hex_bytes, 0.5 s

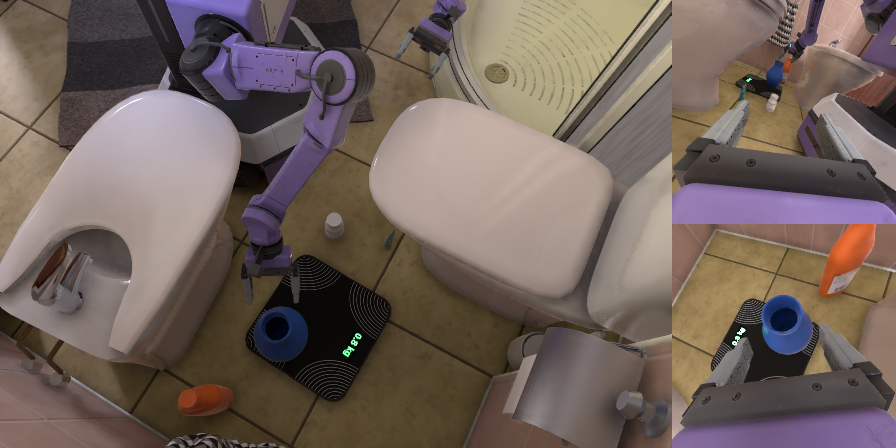R -148 1103 247, 3 77 -64, -100 0 -4, 94. L 213 1090 885, -49 7 -87, -86 -20 47, 94. Camera 1361, 0 93 36, 100 0 0

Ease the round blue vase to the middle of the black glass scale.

8AD7F3B0080081D801000800800800800800800000
